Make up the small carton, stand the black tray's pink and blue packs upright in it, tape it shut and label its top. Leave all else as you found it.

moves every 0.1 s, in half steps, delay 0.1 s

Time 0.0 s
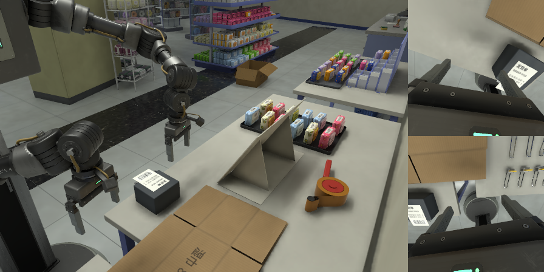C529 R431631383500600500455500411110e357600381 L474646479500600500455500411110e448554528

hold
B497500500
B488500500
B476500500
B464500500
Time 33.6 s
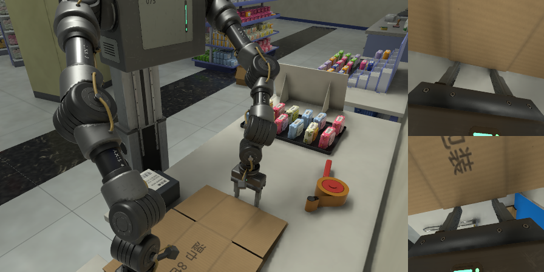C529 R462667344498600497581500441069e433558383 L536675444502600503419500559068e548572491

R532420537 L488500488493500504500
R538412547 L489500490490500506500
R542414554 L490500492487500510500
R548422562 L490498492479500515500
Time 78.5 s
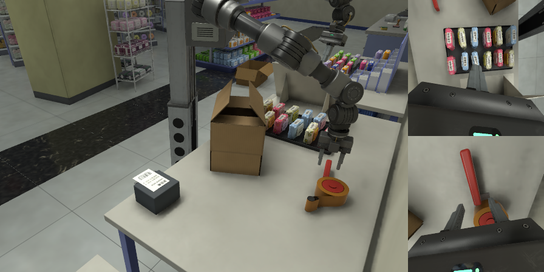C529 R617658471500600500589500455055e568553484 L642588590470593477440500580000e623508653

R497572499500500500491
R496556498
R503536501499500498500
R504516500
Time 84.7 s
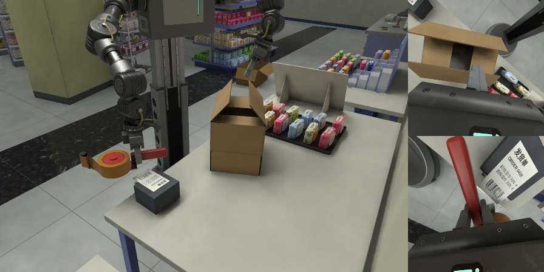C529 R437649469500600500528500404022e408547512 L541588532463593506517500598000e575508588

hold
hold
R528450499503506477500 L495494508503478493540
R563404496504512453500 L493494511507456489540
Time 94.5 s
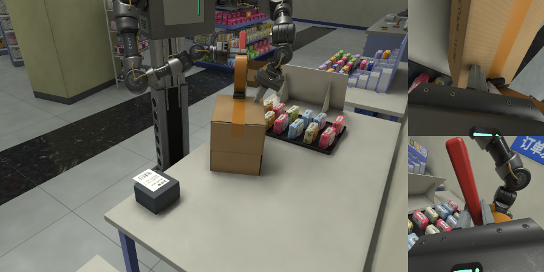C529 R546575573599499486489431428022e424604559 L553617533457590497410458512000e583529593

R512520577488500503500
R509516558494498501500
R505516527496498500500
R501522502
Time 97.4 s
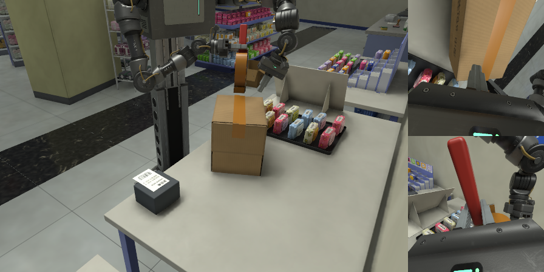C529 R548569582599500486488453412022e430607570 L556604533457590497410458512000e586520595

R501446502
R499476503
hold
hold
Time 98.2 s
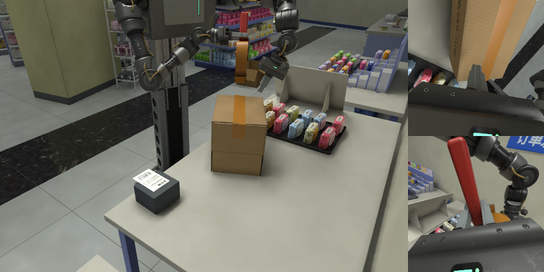C529 R548558582599500486488453412022e437605568 L556604533457590498410458512000e585520595

B518500504
B532500504
B545500502
B554499503
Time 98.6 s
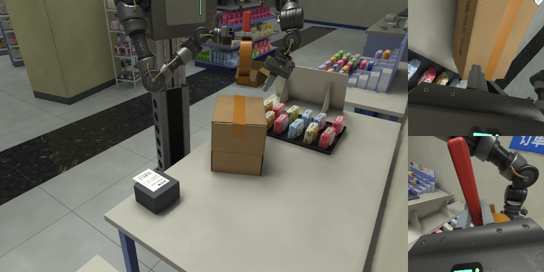C529 R554558579599500489491453412022e446605557 L564603529458591496410458509000e594520589

B560499506
B563499509
R498496504 B563499511
B560499511
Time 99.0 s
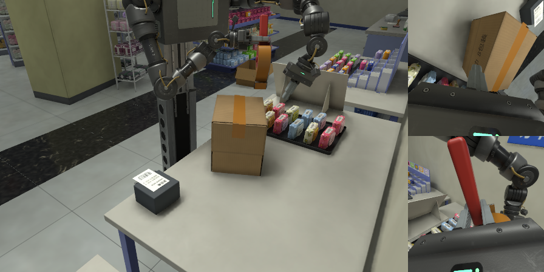C529 R568559560600500492493453412022e458605540 L580605511458590495409458506000e605520576

B553499511
B543499510
B533499508
B519499506
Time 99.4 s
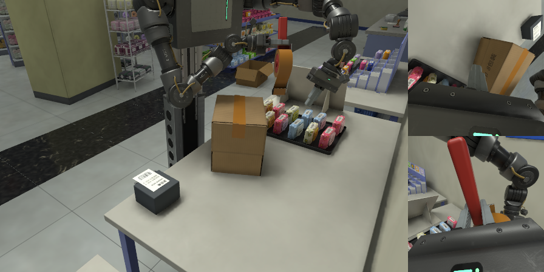C529 R584559544600500496496453412022e474605520 L597605496458590494409458503000e620520561

hold
hold
hold
hold
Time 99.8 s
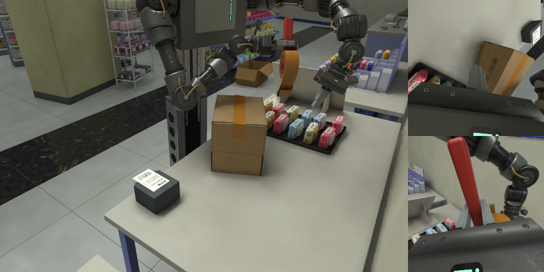C529 R587558541600500496497453412022e477605516 L600605493458590493409458503000e623520558

hold
hold
hold
hold
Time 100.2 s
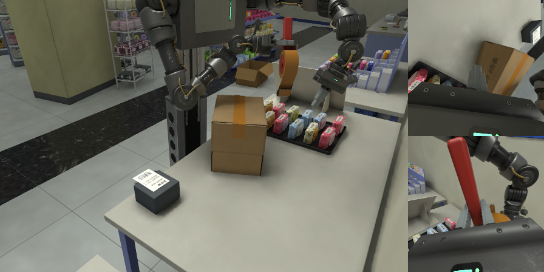C529 R587558541600500497497453412022e477605516 L600605493458590493409458502000e623520558

hold
hold
hold
R487494459 B500500500
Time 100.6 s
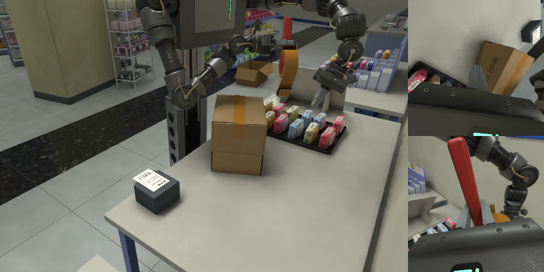C529 R586558542600500497497453412022e477605516 L600604494458590493409458502000e623520558

R472492421
R465510390
R469534381
R474552377
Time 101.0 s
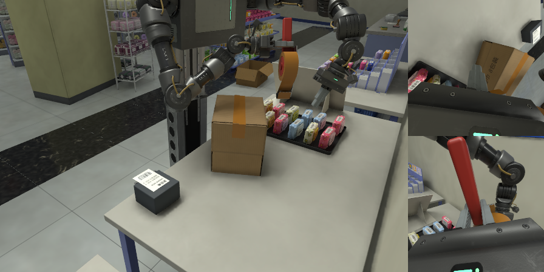C529 R583558530600500497497453412022e470599500 L600604494458590493409458502000e623520558

R478554384
R481556389e423458444
R481558389e432460455
R477564390499502506500
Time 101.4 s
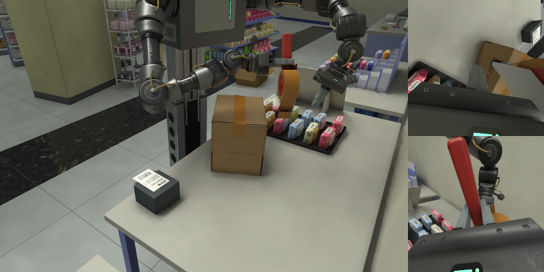C529 R578571503600500497497453412022e449588481 L600604494458590493409458502000e623520558

R475568391499502514500
R472576393499500536500
R469582399500500554500
R462586404499502564500
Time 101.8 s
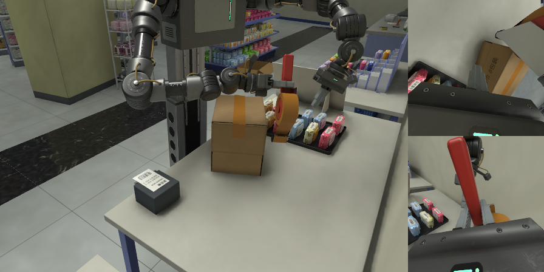C529 R574584484599511497502454411022e442581475 L600604493458590493409458502000e623520558

R457592411500502568500
R451592420500502568500
R444594429501500567500
R440598441501500567500e557440470
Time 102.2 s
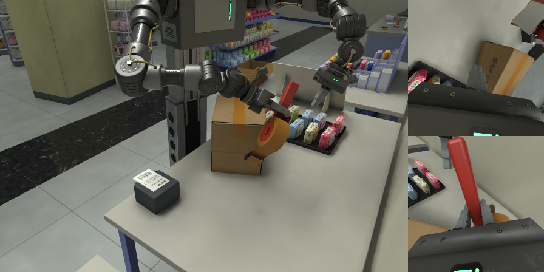C529 R566602466585553497521461410022e444565464 L600604493458590493409458502000e623520558

R437600452500500568500e574448478
R435602460500500568500e587462489
R435604470501500567500e596476500
R435608479502500569500
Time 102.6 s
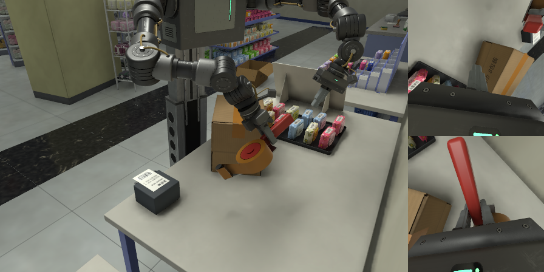C529 R553623455553585498535476409022e456555460 L600604493458590493409458502000e623520558

R436610488500500568500
R443614495499500559500
R452616499499498545500
R464624503500498526500
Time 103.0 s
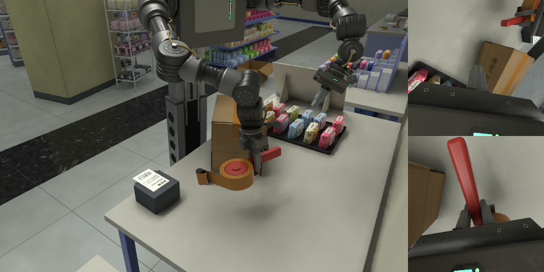C529 R541644451512599500540495409022e477555464 L600605493458590493409458502000e623520558

R477620505497498511500
R489604505
R498576504
R502548503
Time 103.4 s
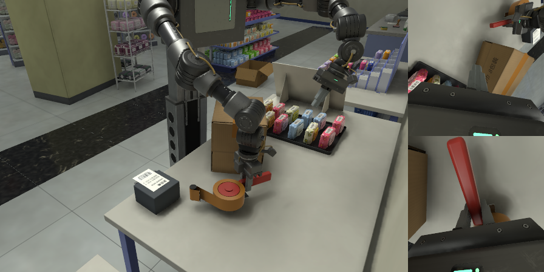C529 R535668451501600501541500409022e490566475 L600604493458590493409458502000e623520558

R503524505
R504508502
R503504501498500501500
R500502500
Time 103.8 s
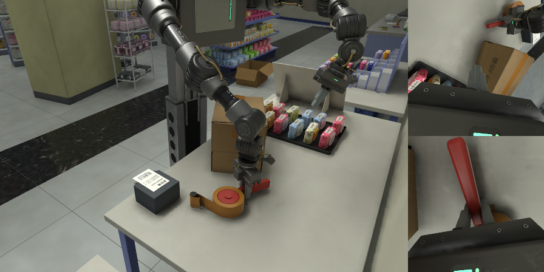C529 R535674451500600500542500409022e496569482 L600604494458590493409458502000e623520558

hold
hold
hold
R500498500
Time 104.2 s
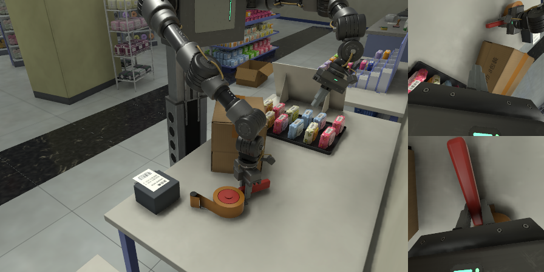C529 R535674451500600500541500409022e497569483 L600604494458590493409458502000e623520558

hold
hold
hold
R500500500500500500528
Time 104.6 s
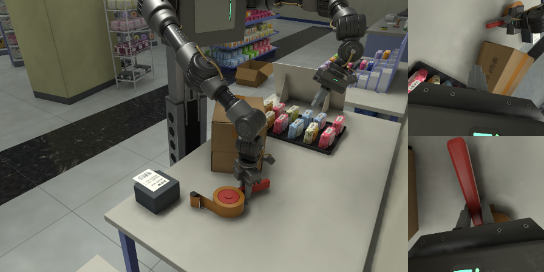C529 R535674451500600500541500409022e496569482 L600605493458590493409458502000e623520558

hold
hold
hold
hold
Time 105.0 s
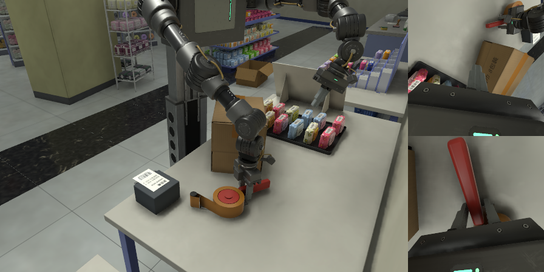C529 R535674451500600500541500409043e497569483 L600604494458590493409458502000e623520558

hold
R500492500
R500476500
R500452500
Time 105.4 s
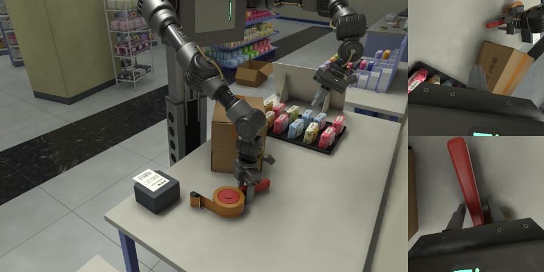C529 R535674451500600500541500409050e496569482 L600604494458590493409458502000e623520558

R500422500
R499400498
R499394498
R500410500
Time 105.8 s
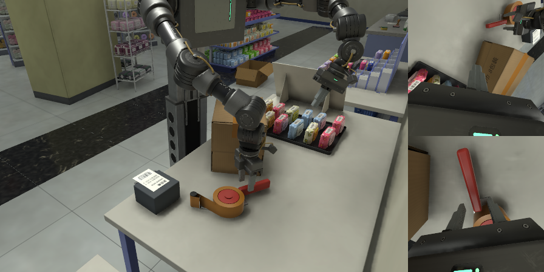C529 R535658451500600499541499409050e484560469 L600604493458590493409458502000e623520558

R501448502
hold
hold
hold
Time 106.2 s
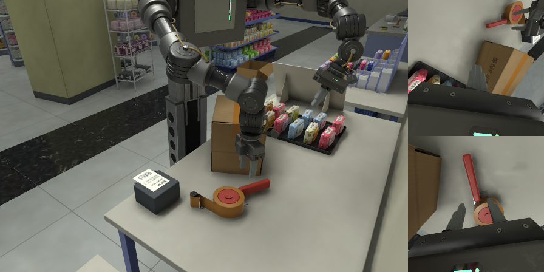C529 R535648451500600500541499409050e482557467 L600604494458590493409458502000e623520558

hold
B499500495
B497500483
B494500468
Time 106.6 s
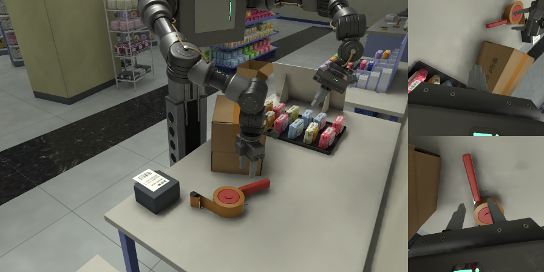C529 R534649451500600500541500409050e479557468 L599605493458590493409458503000e622520556

R494500499 L494498499 B492500455
R492500498 L492498498 B490501444
R493500500 L492498498 B488501434
B487501428
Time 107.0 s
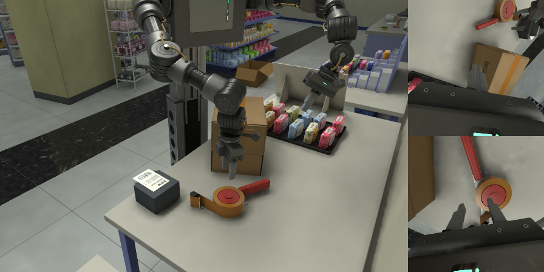C529 R510649449500600500527500404050e456557475 L581605482457590500411458516000e611520540

R499498503 B486501424
B486501424
B486501427
B487501431
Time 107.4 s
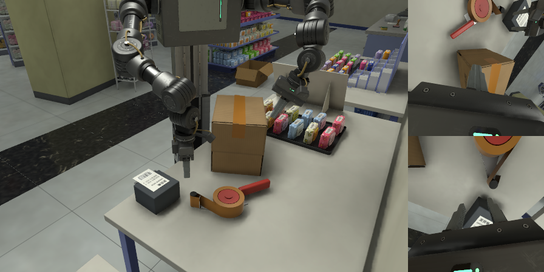C529 R478649453500600500508500400050e433557486 L553604471458590508415458533000e597520524

B489501439
B491501450
B493500461
R504500500 L504500500 B495500476
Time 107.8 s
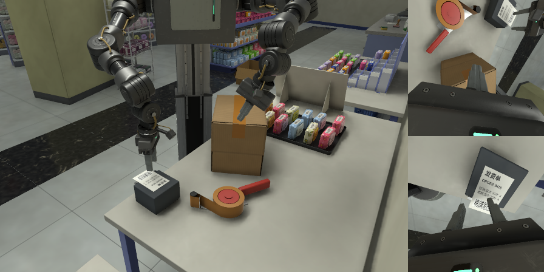C529 R448649462500600500489500401050e410557503 L525604466460591515423458548000e578520510

L506500499 B498500489
R506500499 L507500500
hold
hold
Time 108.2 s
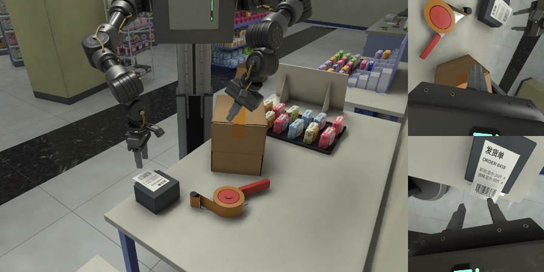C529 R442649465500600500485500401050e406557508 L519604466461591517425458551000e574520507

hold
hold
hold
hold
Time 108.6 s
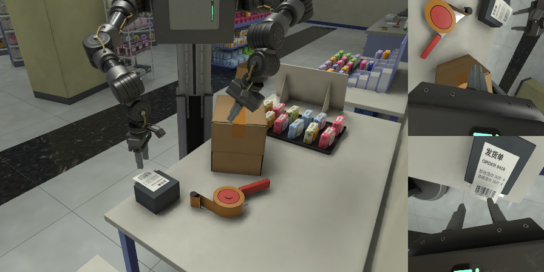C529 R442649465500600500485500401050e406557508 L519604466461590517425458551000e574520507

hold
R511500510496482493540 L502480499485518514540
R519500519492462484540 L504458502471536529540
R524498528489452478540 L515444505462546537540
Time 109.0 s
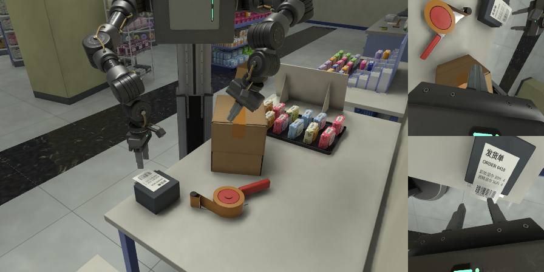C529 R443649466503600498493499400059e402558509 L519602465457589515432457559007e581519509

R527496528487450480532 L524446513461546536540
R527496528487450482500 L539456518461546536540
R527500528487450482500 L551470525460548534540
R528500527486452481500 L561488531460548534540
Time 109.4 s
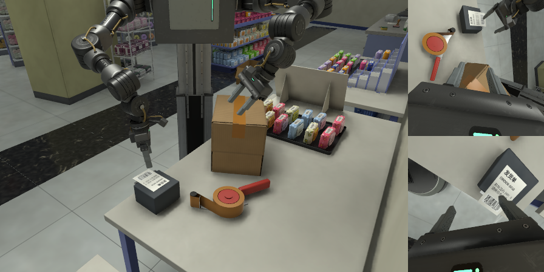C529 R448648471516599494522490403098e394559512 L524593468442581509461463584058e595517515

R528498527486452481500 L563500534459546532527
R527496528484452482500 L564510536456546532500
R526496531484452482500 L563514534455546530500e557516543
R526498531482452483500 L563522534454546528500e544512537
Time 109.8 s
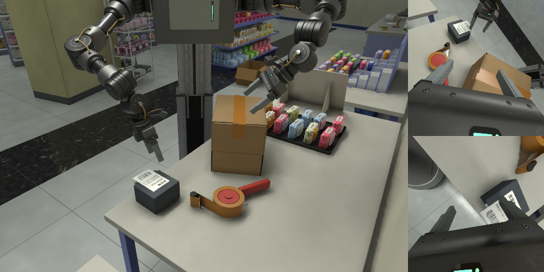C529 R453648476530595492551477417098e386560516 L536592474428569508497486599099e611520526

R526500531481452484500 L562524532454544528500
R528500530478452483500 L559528532451544528500
R529498532476454484500 L558528530450542526500
R527496533474456485500 L556530529449542524500
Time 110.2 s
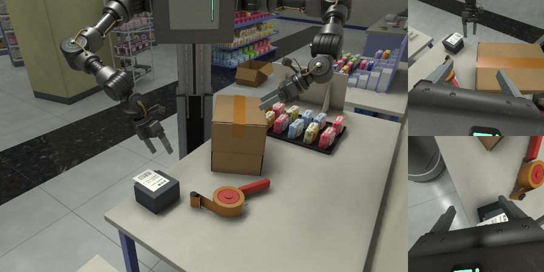C529 R459648482544590492571460442098e380562519 L548597481419557512528520594099e619524532

R527496533474456485500 L552530531448540522500
R527496533473456486500 L547530530445538522500
R527496533470456486500e484504512 L543532528444538523500
R528498534467458485500 L540534527443536521500
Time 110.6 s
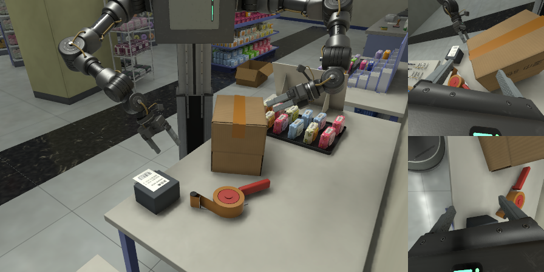C529 R464647489555583492580445474098e377564523 L559603487414549516545556570099e621527535

R529496532467460485500 L535534526443534521500
R527496533466462486500 L531534528442532519500
R527496533464464487500 L527534525440532520500
R530496533463466485500 L523534526439530519500
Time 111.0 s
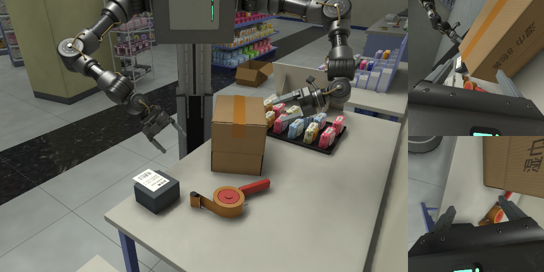C529 R470646495565575491576436511098e374566526 L566610492412543519547583529099e622532537

R529498532460466485500 L517536525439528519500
R529496532460468485500 L515534524439524519500
R527496533457468484500 L512534523438524522500
R528496530457472484500 L509532523437522520500
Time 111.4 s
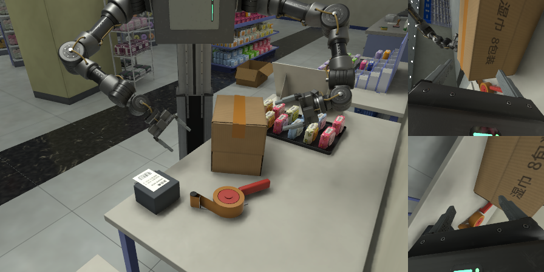C529 R476646502575566489563436545098e372570530 L570617497410539519536592483099e623538539

R527498533456472485500 L505534523435522521500
R529496532455474483500 L502532522435520521500
R528494530454476482500 L499532522436518523500
R528496530455478481500 L498532520436516523500
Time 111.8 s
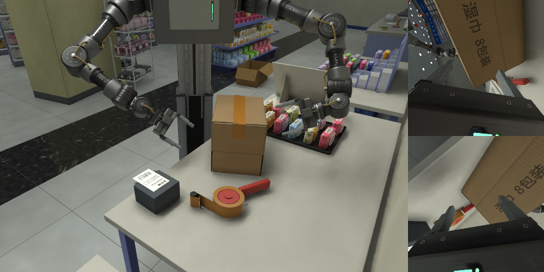C529 R482645509585551486542451576098e372576536 L572624502407533516515575435099e623549543

R529496532454480482500 L498532520436516523500
R528496530452482480500e517530516 L496532521435516521500
R528496530452482480500e520528514 L496532521435514521500
R530500531455482481500 L495532522435514524500
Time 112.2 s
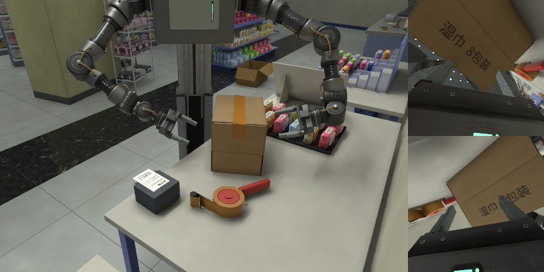C529 R487644514592536484527471592098e374581539 L571630505405527514500545411099e621558546

R534502533461486482500 L496536524439514523500
R545508538468490487500 L496558535457510517500
R549512542478492490500 L497578544476504510500
R539514530487496494500 L494564536489502505500
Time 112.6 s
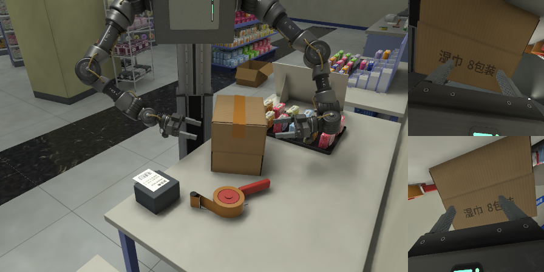C529 R494645521597521486515495599098e380588542 L571638511403518514487505401099e615574552

R523512514 L494534518
L495512503
hold
hold
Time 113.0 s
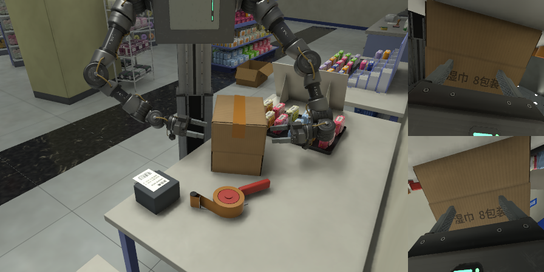C529 R500647525598517487514500599098e385592543 L570647516402517514486500401099e609582555

hold
hold
R529500494 L472498501
R552500489 L447498502
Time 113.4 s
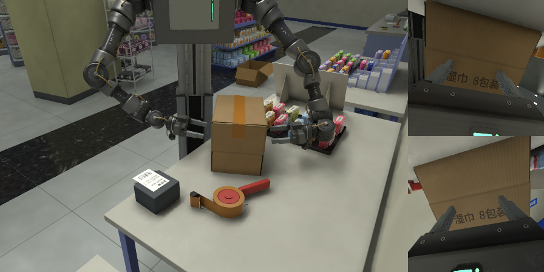C529 R500647525598517487514500599098e386592543 L569647515402517513486500401099e609582555

R552498489 L448498504
R533500492 L469500503
R517500497 L485500502
R512494500502500499500 L488494503501500502500
